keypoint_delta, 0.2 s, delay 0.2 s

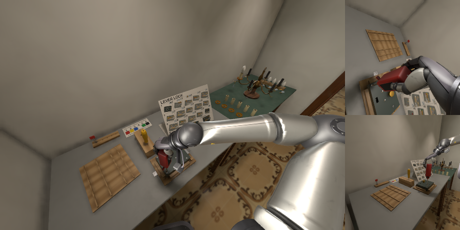R -37 446 237, 2 100 0, -91 2 42, 36, tips 13 14 104, 18 62 105, 4 62 105, -10 62 102. Base. Camera 1512, 0 68 73, 100 0 0

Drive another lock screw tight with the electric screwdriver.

R500502501487501505515500492t504538486i499478493m500489497r500495499 B500500500
